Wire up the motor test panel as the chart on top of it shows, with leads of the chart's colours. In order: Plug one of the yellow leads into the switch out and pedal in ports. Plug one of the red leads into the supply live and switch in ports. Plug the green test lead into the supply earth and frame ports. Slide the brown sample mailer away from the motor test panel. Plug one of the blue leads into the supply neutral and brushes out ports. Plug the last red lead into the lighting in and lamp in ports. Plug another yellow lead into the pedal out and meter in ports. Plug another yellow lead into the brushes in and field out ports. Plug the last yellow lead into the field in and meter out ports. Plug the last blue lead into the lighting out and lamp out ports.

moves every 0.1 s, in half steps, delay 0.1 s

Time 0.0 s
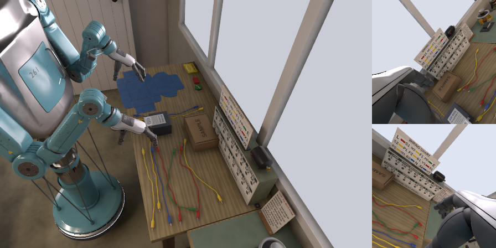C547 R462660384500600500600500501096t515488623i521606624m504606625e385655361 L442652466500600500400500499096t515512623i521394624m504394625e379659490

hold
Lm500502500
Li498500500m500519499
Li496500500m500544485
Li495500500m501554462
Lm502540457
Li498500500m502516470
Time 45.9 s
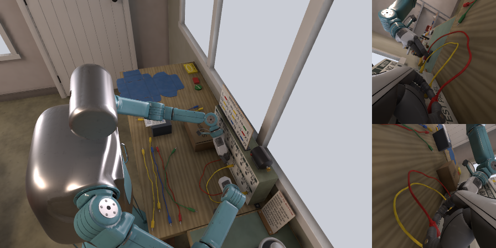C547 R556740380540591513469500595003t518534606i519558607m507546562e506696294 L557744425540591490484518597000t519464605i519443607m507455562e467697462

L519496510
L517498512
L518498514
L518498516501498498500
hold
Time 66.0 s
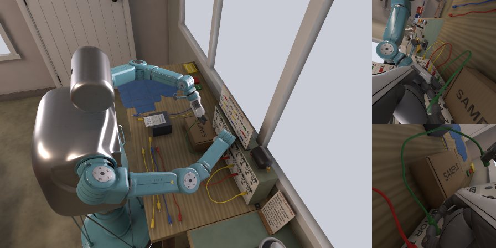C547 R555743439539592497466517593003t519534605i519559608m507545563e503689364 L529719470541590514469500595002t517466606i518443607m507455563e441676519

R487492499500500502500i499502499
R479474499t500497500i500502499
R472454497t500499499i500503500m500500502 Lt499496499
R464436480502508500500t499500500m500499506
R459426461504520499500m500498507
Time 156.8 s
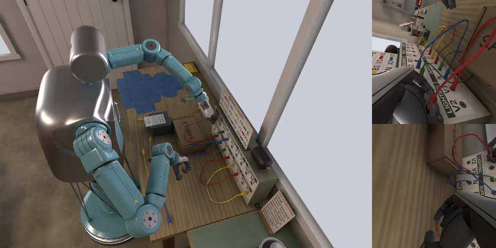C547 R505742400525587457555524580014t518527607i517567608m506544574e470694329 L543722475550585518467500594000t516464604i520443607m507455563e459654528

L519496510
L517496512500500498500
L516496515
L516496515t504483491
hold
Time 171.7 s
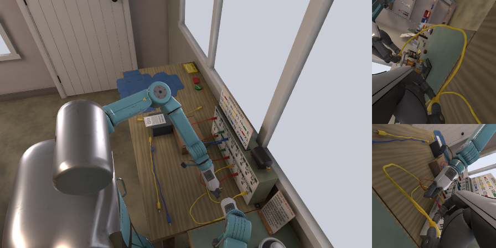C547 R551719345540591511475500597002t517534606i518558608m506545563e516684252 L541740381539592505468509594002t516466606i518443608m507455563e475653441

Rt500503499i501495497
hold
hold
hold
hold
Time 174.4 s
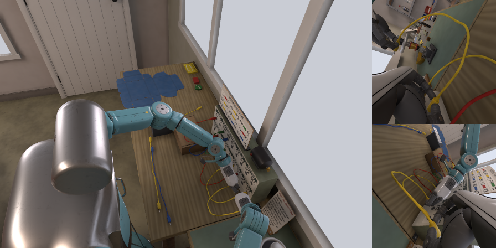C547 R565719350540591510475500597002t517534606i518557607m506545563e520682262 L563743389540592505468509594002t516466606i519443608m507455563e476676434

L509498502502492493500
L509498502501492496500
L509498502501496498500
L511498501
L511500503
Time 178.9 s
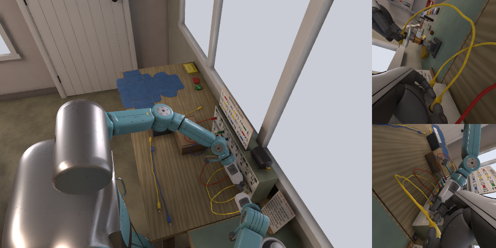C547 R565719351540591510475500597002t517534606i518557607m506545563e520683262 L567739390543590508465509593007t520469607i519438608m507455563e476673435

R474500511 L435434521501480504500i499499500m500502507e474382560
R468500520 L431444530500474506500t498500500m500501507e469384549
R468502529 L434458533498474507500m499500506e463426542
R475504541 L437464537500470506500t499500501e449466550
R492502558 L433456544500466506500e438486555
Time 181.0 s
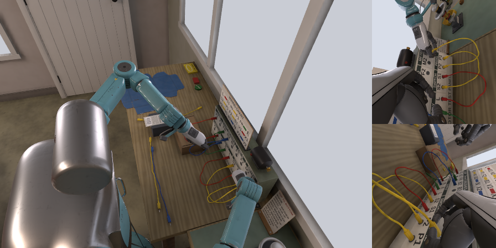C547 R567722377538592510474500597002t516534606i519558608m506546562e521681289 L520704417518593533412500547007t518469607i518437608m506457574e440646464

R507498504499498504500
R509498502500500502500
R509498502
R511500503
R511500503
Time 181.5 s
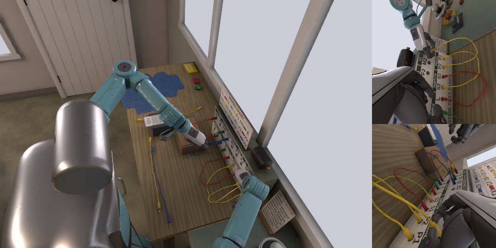C547 R569721378535593510473500596002t516534606i519558608m506546562e521679293 L520705417518593533412500547007t518469607i518437608m506457574e440646464

R511500503
R511500503t501505498i501494497 L500500500
Rt501506497i501493496
R500500498t501507497i501492495
Rt500508497
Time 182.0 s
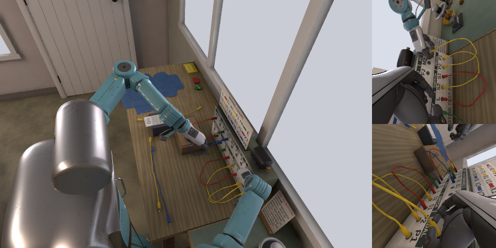C547 R571721378535593510473500596002t517534606i519557607m506546562e521679294 L519704417518593533412500547007t518469607i518437608m506457574e440646464

hold
hold
hold
hold
R506500500t501506498i501493496
R510500499t501506497i502492495
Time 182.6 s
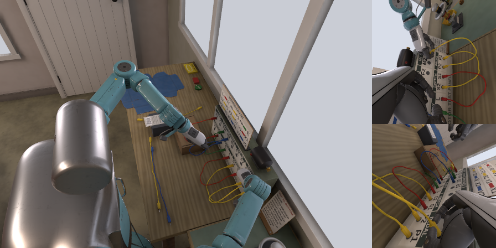C547 R570721378534593510473500596002t517535606i518558607m506546562e521679294 L520704417518593533412500547007t518469607i518437608m506457574e440646464

R516498500t501508497i502491495
R518498499t501510495i502490493
R521498501t501512494i502488492
R522498498t500513493i503486491
R520498497500502500500t500515493i504484490
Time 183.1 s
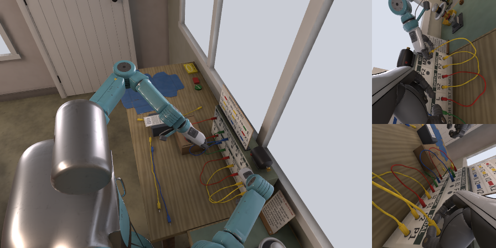C547 R573721379534594510473500596002t519535605i518558607m506546562e521677298 L519704417518593533412501547007t518469607i518437608m506457574e440646464

R521498493t500516491i504483488
Rt501517490i504483489
Rt500517490
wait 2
R515498494t500509495i502491495
R511500495500502500500t500499500i500499500
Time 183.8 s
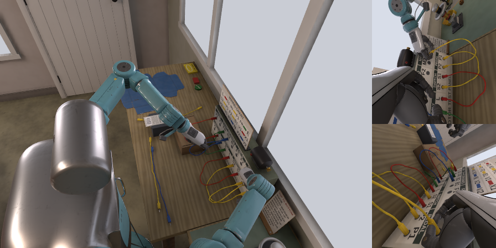C547 R573721379534594510473500596001t521536605i519558608m506546562e521677298 L519704417518593533412501547007t518469607i518437608m506457574e440646464

R507500496i500501500
R503500497t499498501i499501500
R496498499499500502500t500497501i500501499
R491490498t500496501i500502500
R483472498t498494501i499506499m500499504
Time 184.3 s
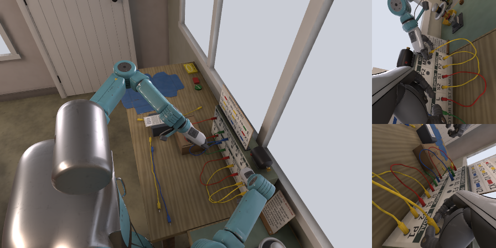C547 R573720379533594509473500596006t521532606i518561607m506546562e521677297 L520705417518593533412500547007t518469607i518437608m506457574e440646464

R477456491i499506500m500499506
R467446469500508500500t497497500m500500506
R463444443500518500500m500500506
R465458418500526500500m500499505
R470472405500532500500m500499504
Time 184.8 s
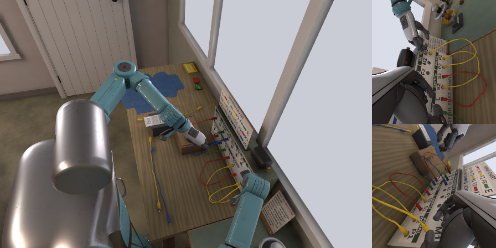C547 R564707365535594504487500599013t517528606i517567607m506544572e524677279 L520704417518593533412500547007t518469607i518437608m506457574e440646464

R474480397500536500500m500499503
R476478397500538500500e485494399
R474480397500538500500
R475480399500536498500
R475480399498536500500
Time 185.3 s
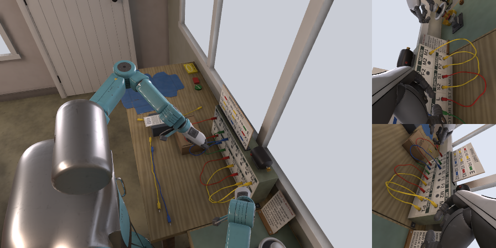C547 R558702340536593494517500598013t517528606i517567607m506543574e519676253 L520704417518593533412500547007t518469607i518437608m506457574e440645464

R477480403498536500500
R482482420498530500500
R485488442500520500500
R492494469500510500500
hold
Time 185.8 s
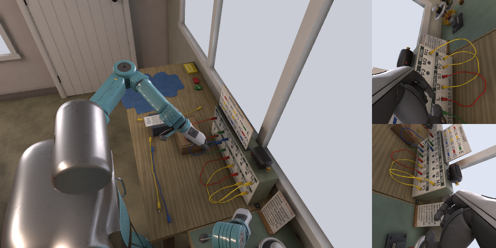C547 R554698321534593486539499592013t517528606i517567607m506543574e513674239 L520704417518593533412500547007t518469607i518437608m506457574e440646464

hold
hold
R500500500
B500501501
B501509507
B501523518
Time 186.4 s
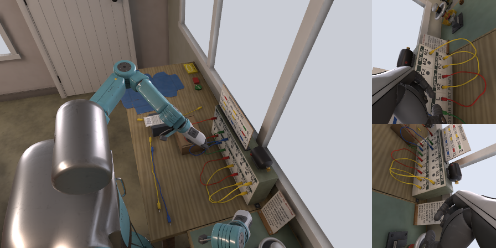C547 R554698322534593486539500592013t517528606i517567607m506543574e513674241 L519704418518593533412500547007t518469607i518437608m506457574e438645466

B502538531
B502549540
B502554544
B502553543
R500500498500502500500 B502546537
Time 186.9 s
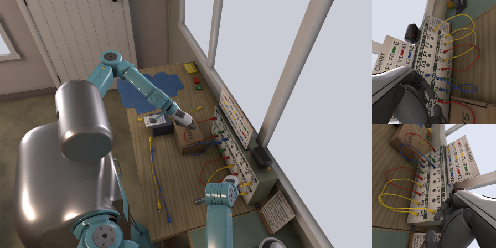C547 R547698363536593490526500597013t517528606i517567607m506543574e518674280 L500705454513593535406500535007t518469607i518437608m506457574e411645492

B502534528
B501518516
B500505507
B501499508
R501500498 B503500518
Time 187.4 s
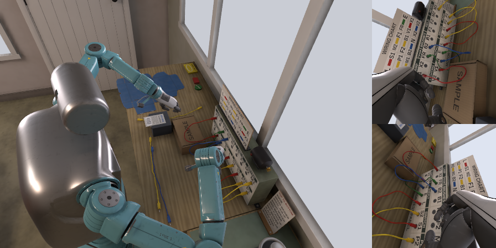C547 R541698385536593493519500598013t517528606i517567607m506543574e519674297 L487704472511593536404500527007t518469607i518437608m506457574e399646501

B505503530
B506506540
B507508548
B509509556
B510509563
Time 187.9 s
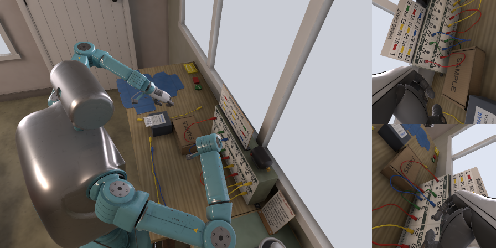C547 R538698408537593498506500600013t517528606i517567607m506543574e530674320 L473704486506593537401500514007t518469607i518437608m506457574e378645503

B510509569
B511510573
B511511577
B511512579
B512511579
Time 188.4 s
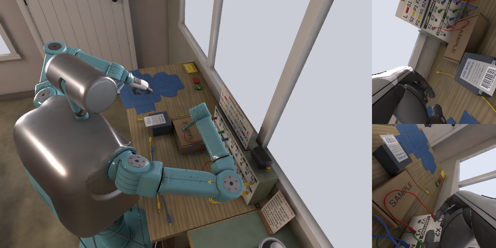C547 R521698455536593509475500597013t517528606i517567607m506543574e539674365 L435705510494593537401500483007t518469607i518437608m506457574e343646498

B512511579
L502500500 B511511577
B510510573
B510509568
B510509563
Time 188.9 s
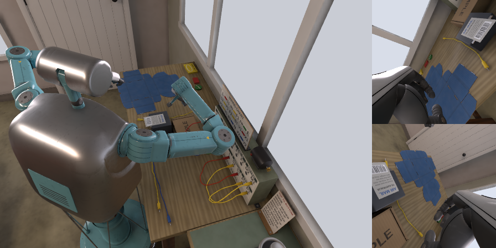C547 R492698493532593519449500586013t517528606i517567607m506543574e535674411 L394705521484593534410501456007t518469607i518437608m506457574e309646483

B509508556
B507506548
B505505539
B504504529
B503503519
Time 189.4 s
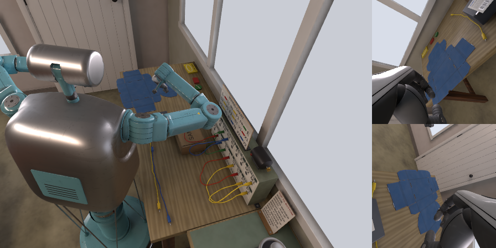C547 R472698510528593524436500576013t517528606i517567607m506543574e527674438 L370704522479593531418501442007t518469607i518437608m506457574e292646470

B502501509
hold
hold
hold
hold
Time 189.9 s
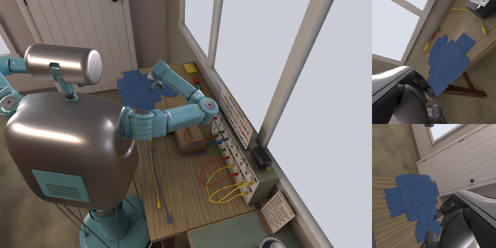C547 R469698512528593524434500575013t517528606i517567607m506543574e526674440 L367704522478593530420500440007t518469607i518437608m506457574e290645469

hold
hold
R520514505 L519512495500496500500t500504500i500497500
R543532514500502500500 L542526487500490500500
R565548521 L564542482500484500500
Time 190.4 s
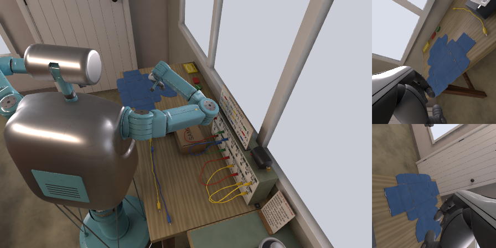C547 R474703514528593524434500575013t517528606i517567607m506543574e527674438 L372708520476593529423500436012t518472607i518434608m506457574e294646473

R578558524500504500500 L577550478500480500500i499499500
R584562524 L583554477500480500500e597528564
R584562524502504500500 L585552478502480500500e601534557
R584562524 L585552477502480500500e607538547
R584562524502502501500 L583554477502480500500e613540538
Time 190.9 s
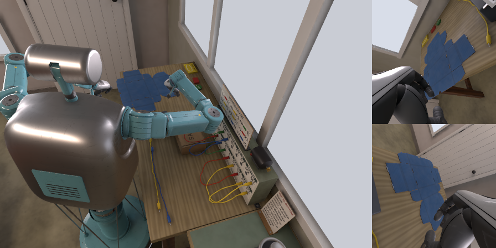C547 R496719521528593524436500577013t517528606i517567607m506543574e531676429 L394722514471593525436501423013t518473607i517434608m506457574e319655488

R584560524502504501500 L583554477500480500500
R584560524 L583554477500480498500
R583560525500504500500 L583554477501480498500
R583560525 L583554477502480500500
R583562525502504500500 L583552477500480500500e608546485
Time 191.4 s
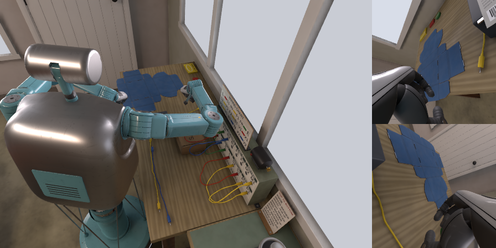C547 R516733527528593523439499579013t517528606i517567607m506543574e530680428 L414735509468593520450501413013t518473607i517434608m506457574e348668492

R578560524 L579550478500482500500e599542477
R565548521 L564542482502486500500
R549534514501502498500 L546530486501488498500
R527518508 L523516492e525524485
hold
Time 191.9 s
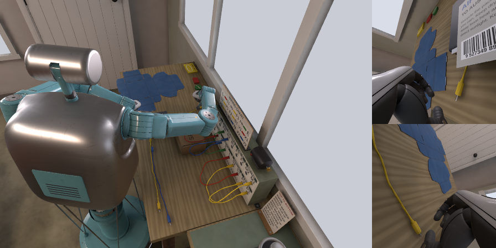C547 R531745532529593524440498580013t517528606i517567607m506543574e525685433 L429745505466593516462502408013t518473607i517434608m506457574e366677486

L500500500
hold
R498502500
R495516505498496500500
R490534511498490500500
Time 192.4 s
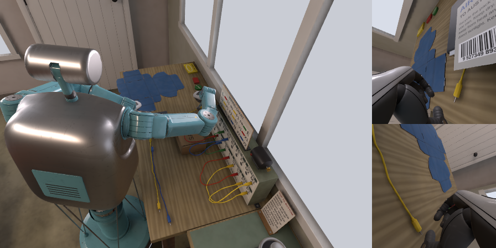C547 R530747532529593524438499579013t517528606i517567607m506543574e525685434 L429745505466593516461502408013t518473607i517434608m506457574e366678486

R491548513500490500500
R492554508500492500500
R497546503
R498534500
R500518500
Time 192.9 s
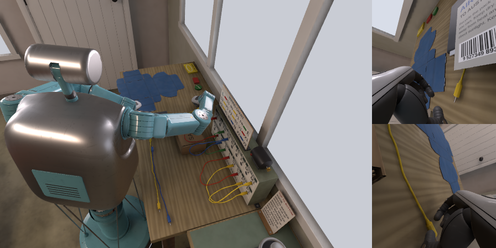C547 R529758534527593525435498576013t517528606i517567607m506543574e518691440 L429745505466593516461502408013t518473607i517434608m506457574e366678486

hold
hold
R500506502500502500500t500502500i500498500
R502508501t500505500i500496500
R502508500500502500500i500496501
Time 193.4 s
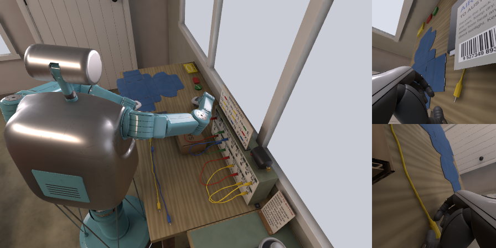C547 R529758534527593525435498576010t517529606i518565607m506543574e517691440 L429745505466593516461502408013t518473607i517434608m506457574e366678486

Ri501496501
Ri501496501
Ri501496501
Rt501502501i500496501
Ri500496501
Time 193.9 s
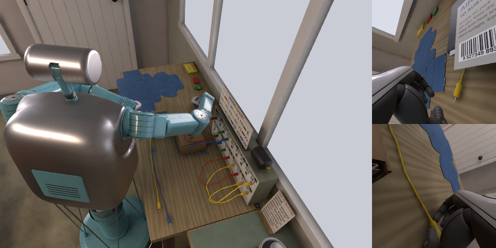C547 R529758535527593526436498577004t517533606i519560607m506543574e517691440 L428745505466593516461502408013t518473607i517434608m506457574e366678486

Rt500503500i500496500
Rt500501499i500498499
Rt501507496i501493496m500500497
Rt502513493i502488493
Rt503514493i503487493m500500497
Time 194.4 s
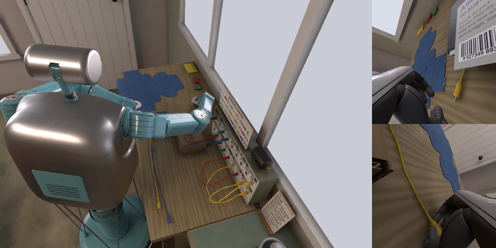C547 R529758534527593525436498577001t517535605i518558606m506543572e517691440 L429745505466593516461502408013t518473607i517434608m506457574e366678486

R500502498t502513494m500500497 L500504502
R497488497500504500500t502512494i503488494m500500497 L500514502500500502500e500516494
R492482492500510500500m500500497 L500518502e500520492
R482486486500518500500t501508496i499492496m500500497
R473498482500524500500t502502499i493497498m500500497
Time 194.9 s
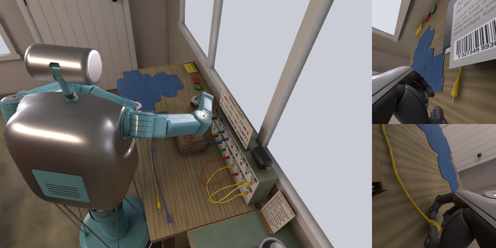C547 R527756533529593523442498581000t516536605i525556607m507543567e521690436 L429747505466592516461502408013t518473607i517434608m506457574e366680485

R468506481500528500500t503503499m500500497e519490477
R471506485500526500500t503505498i500495497m500500497
R481502488500520500500t501507497i501493497m500501498
R487502491500512500500t501506497i501494497
Rt501503499i500496498m500501499
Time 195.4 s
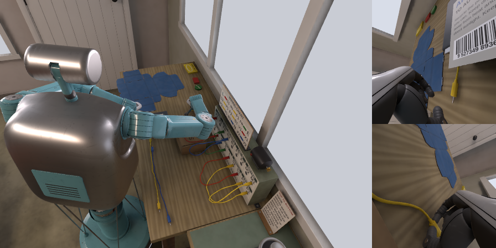C547 R521757528534593517458499591001t518535605i518558607m507544563e524689431 L429747505466592516461502408013t518473607i517434608m506457574e366680485

R498500500500502502500m500501499
hold
R500500500
hold
L502502500500496498500
L509504502500488498500e508524490
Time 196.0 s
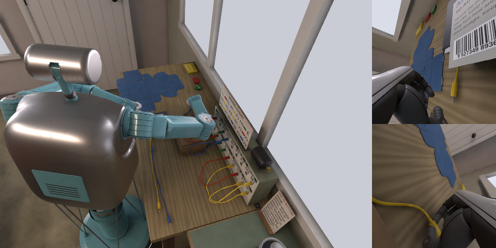C547 R521757528533593517459498591002t518534606i518558607m507545563e524690431 L429747505466593516462502408013t518473607i517434608m506457574e366681485

L516506504499480496500e517538479
L522510505499474494500e526542471
L525512508498468492500e535538466
L525516508498466492500e540534463
L522520507500468494500e542526463
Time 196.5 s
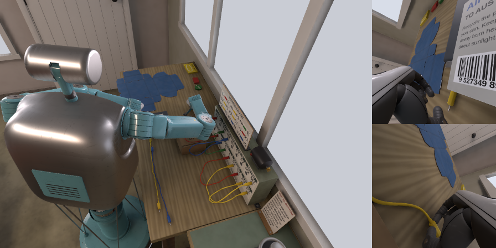C547 R521757528533593517459498591002t518534606i518558607m507545563e524690431 L434750506468594507483501401013t518473607i517434608m506457574e374690478

L520526505500472494500
L516534504500478494500
L509536502
L502530500
L500514500
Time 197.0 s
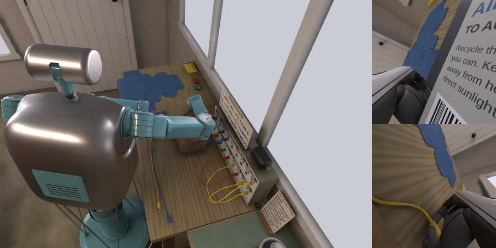C547 R521757528533593517459498591002t518534606i518558607m507545563e524690431 L438757507471596501502501400013t518473607i517434608m506457574e381694471

hold
L500504500
hold
Lt500495500i500505500
L500508500
L500510500
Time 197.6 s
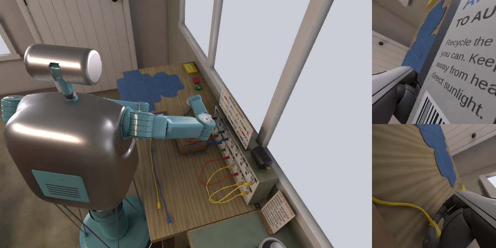C547 R521757528533593517459498591002t518534606i518558607m507545563e524690431 L438758508471596502502502400008t517470606i518437607m506457574e382694471

Li501504500
Rt500504498 Lt501498500i501504500
Lt501498500i500504501
Lt501497500i500504501
Lt501498501i500504501
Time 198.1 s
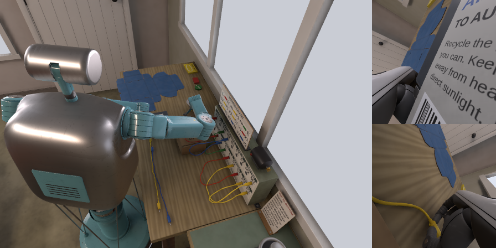C547 R521757528533593517459498591002t518534606i518558607m507545563e524690431 L438758508472596502502502400003t517467606i518441607m506457574e382694471

Lt501497499i500503499
Lt502491495i502508495m500500497
Lt503486492i503513492
Lt502487493m500500497
Lt502486493i503513493m500500497
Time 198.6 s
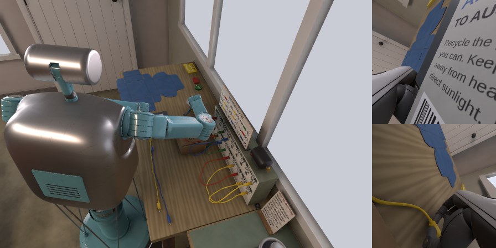C547 R521757528533593517459498591002t518534606i518558607m507545563e524690431 L438758508471596502502502400000t518465605i519442606m506457570e382694471

R500492500 L497494497t501488494i502512494m500500497
R500476500 L497468497t501489495i502511495m500500497
R500456500 L498436500t501490495i502510495m500500497
R500442500 L500416500t500495497i501506497m500500497
R500434500 L498408500t501497499i501504499m500500497
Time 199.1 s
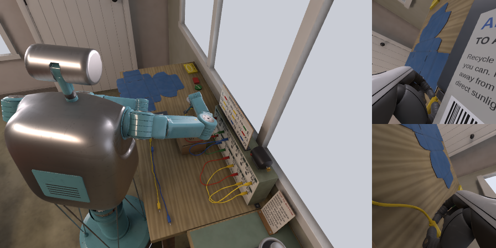C547 R521749528533593517459498591002t518534606i518558607m507545563e526686430 L438747507471596501502502400000t517465605i519442607m506457566e379691474

R500432500 L499406502500504500500m500499498e491456531
R500432500 L500412506500512500500t501495498i501505498m500499498e486440536
R498432500 L498424515499524502500t500496498e479440538
R491432498498496500500 L497440519497534505500i500504498m500499499
R480434495498488499500 L497456521495538505500
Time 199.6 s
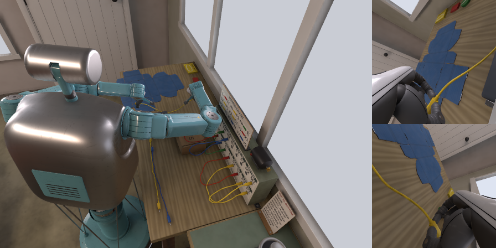C547 R520731528533593517458498591002t518534606i518558607m507545563e530680429 L437726510471595505486501401002t517465606i519442607m506456563e374678483

R469440493500482498500 L497466521497540505500
R458452490500476500500 L497472521497540505500
R451464487498472500500 L495476522497538503500
R451474487498472500500 L495480522497538503500
R451480487500472500500 L495482522497540503500
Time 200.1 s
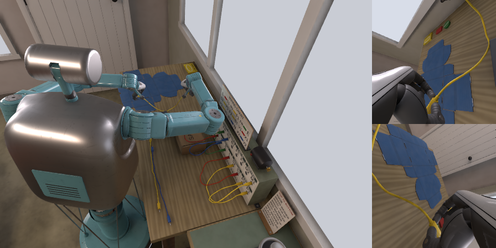C547 R508718525529593524437499578002t518534606i518558607m507545563e532675428 L436718517470594514449497414002t517465606i518442607m506455563e365673488

R450482488500470500500 L497482521497540505500
R450482488498470500500 L497482521497538505500e470478512
R450482490498472500500 L495482522497538503500
R450482490498472500500e499490511 L495484522495538503500
R451482487498472500500 L495482522497538503500
